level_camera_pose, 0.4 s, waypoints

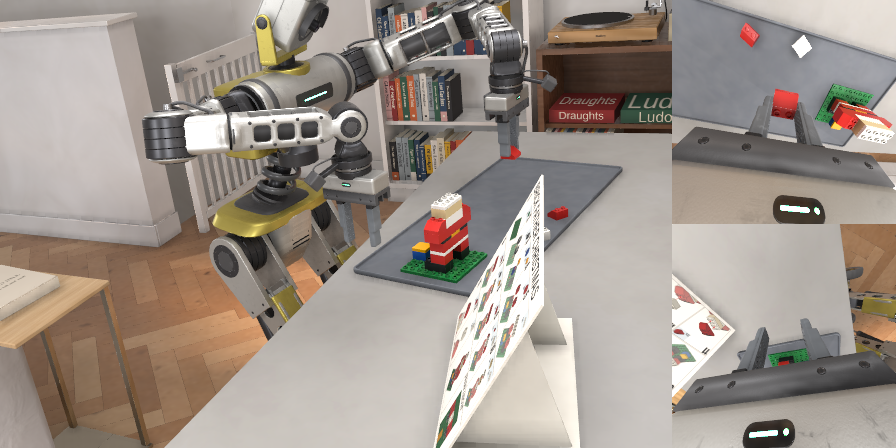R -25 561 1279, 1 100 0, -80 1 60, 46. L 293 527 1568, 0 100 0, -58 0 -82, 30. Base. Camera 717, -5 38 92, 99 13 0
R494640570501600500420501560046 L573632642500600500442500418030 B500500500

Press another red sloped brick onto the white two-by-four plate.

R494641570501600500420501560046 L555632625500600500403500477000
